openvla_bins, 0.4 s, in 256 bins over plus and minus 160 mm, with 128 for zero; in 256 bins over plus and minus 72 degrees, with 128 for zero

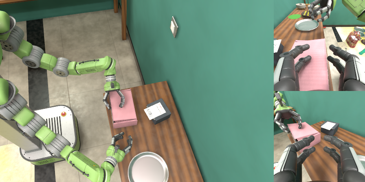R -63 253 1197, 40 -57 72, 90 41 -17, 24, tips 18 -20 147, 18 20 146, -18 19 146, -18 -20 146. L -128 90 1311, 15 99 5, -98 16 -13, 53, tips 18 34 147, 18 -35 146, -18 -31 147, -18 32 146. Base. Camera 2104, 5 -48 -88

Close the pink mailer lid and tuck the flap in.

128 128 128 128 128 128 49 128 128 128 128 128 128 128 128 128 128 128 128 123 135 139 133 124 131 106 128 128 128 128 128 128 128 125 128 128 129 128 128 128 128
